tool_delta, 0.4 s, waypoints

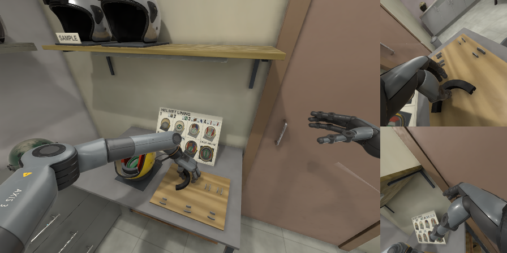R 383 234 347, -87 23 44, 43 -10 90, 96, tips 17 -13 122, 29 106 123, 6 107 125, -18 107 121. L -10 580 424, 2 100 -1, -96 2 26, 33, tips 17 -22 124, 26 -71 125, 6 -72 124, -13 -40 67. Base. Camera 616, 0 55 83, 100 0 0

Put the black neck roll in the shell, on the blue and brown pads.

R500500500 L500501507500500500486t500492500i500508500m500506500r500500500 B500500500
